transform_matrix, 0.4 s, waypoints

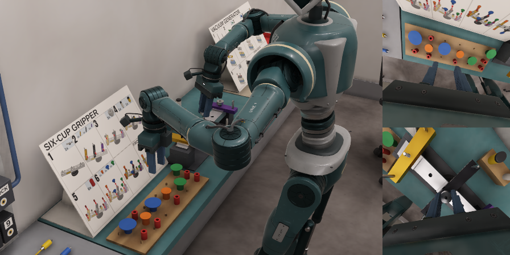R 383 0 123, 11 17 -98, 84 -54 0, 24. L 324 420 171, 0 0 -100, 2 -100 0, 40. Base. Camera -351 1486 1027, 40 -76 -50, -88 -47 0
right matrix: 0.529 0.841 0.108 0.383 0.825 -0.540 0.167 0.000 0.199 0.000 -0.980 0.123; gripper: 0.024
left matrix: 1.000 0.023 -0.005 0.324 0.023 -1.000 -0.002 0.420 -0.005 0.002 -1.000 0.171; gripper: 0.040
base: 0.000 0.000 0.000

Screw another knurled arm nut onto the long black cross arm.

right matrix: 0.536 0.835 0.121 0.383 0.819 -0.550 0.165 0.000 0.205 0.011 -0.979 0.112; gripper: 0.000
base: -0.001 0.000 0.000
